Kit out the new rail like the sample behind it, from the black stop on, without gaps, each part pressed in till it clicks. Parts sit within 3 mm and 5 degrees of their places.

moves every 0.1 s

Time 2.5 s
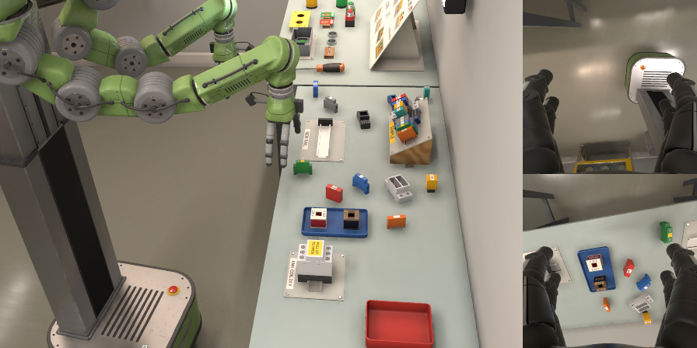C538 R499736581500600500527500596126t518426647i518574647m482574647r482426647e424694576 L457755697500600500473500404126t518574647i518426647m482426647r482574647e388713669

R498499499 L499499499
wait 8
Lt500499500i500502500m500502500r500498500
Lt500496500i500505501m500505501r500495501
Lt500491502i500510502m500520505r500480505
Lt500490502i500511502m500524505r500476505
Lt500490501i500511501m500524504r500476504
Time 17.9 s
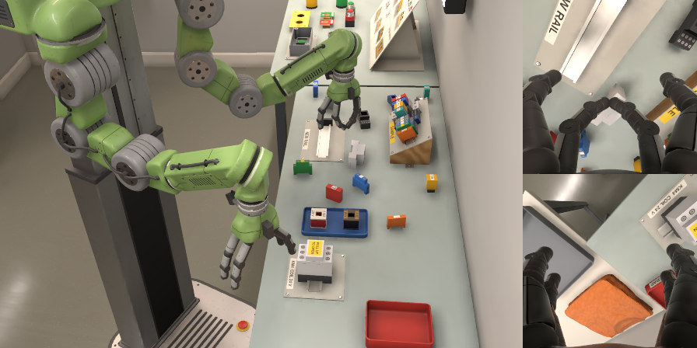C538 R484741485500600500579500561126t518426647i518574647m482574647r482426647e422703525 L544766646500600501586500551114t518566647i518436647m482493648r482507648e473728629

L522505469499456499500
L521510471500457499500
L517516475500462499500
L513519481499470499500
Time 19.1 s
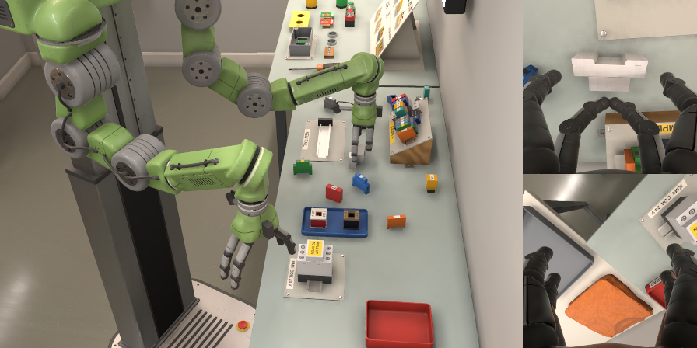C538 R484741485500600500579500561126t518426647i518574647m482574647r482426647e422703525 L556775630500600500521500598114t518566647i518436647m482493648r482507648e480726626

L498504500t500485500i500505500
L498508500500500499500t500486500
L499512499t500491499i500505500
L499513500t500492500i500505500
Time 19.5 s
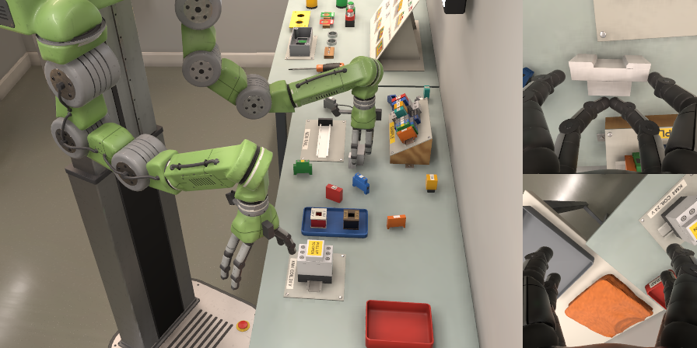C538 R484741485500600500579500561126t518426647i518574647m482574647r482426647e422703525 L556779630500600500521500598093t518550647i518441647m482493648r482507648e479727626

L499511500t500498500i500505500
L499508500i500505500
Lt500497500i500503501m500505498r500495498
Lt500483498i500523500m500522488r500478488
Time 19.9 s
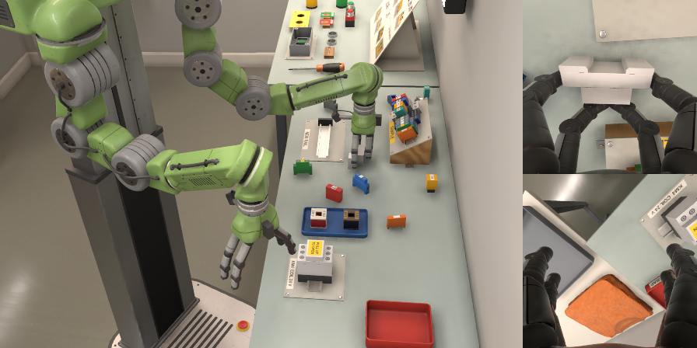C538 R484741485500600500579500561126t518426647i518574647m482574647r482426647e422703525 L556782630501600500521500598086t518548647i518445647m482493648r482507648e479728626

Lt500469494i500541495m500536475r500464475
Lt500464491i500552489m500542466r500458466
Lt500466492i500552489m500541467r500459467
Lt500465491i500553488m500542467r500458467
Lt500466492
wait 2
L501494497500497500500
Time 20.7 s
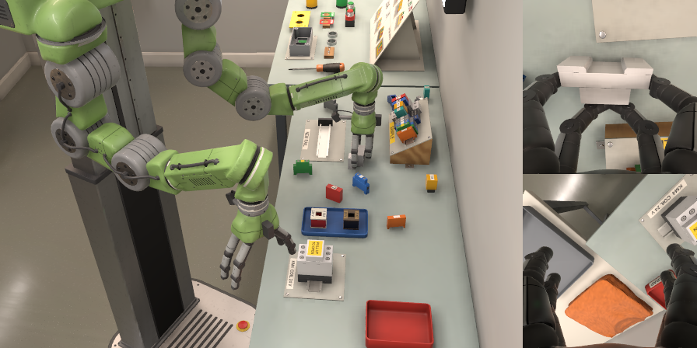C538 R484741485500600500579500561126t518426647i518574647m482574647r482426647e422703525 L556782630501600500521500598081t518543646i518446647m482495646r482504646e479728626

L503487493500491500500
L507475486500483500500
L510467480500475500500
L514466474500467500500
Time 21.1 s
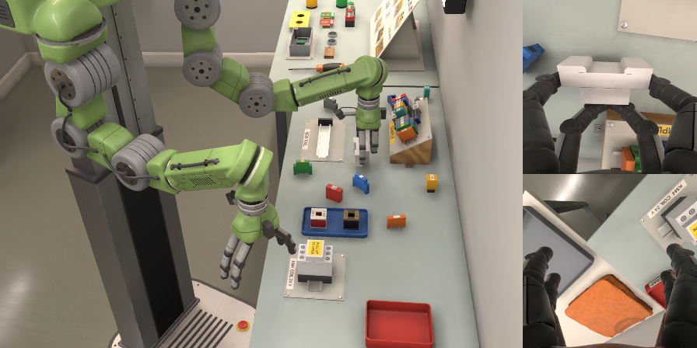C538 R484741485500600500579500561126t518426647i518574647m482574647r482426647e422703525 L559774625501600500499500600081t518543646i518446647m482495646r482504646e482724624

L515473469500461500500
L516483466500458500500
L515492466500457500500
L514498466499457500500
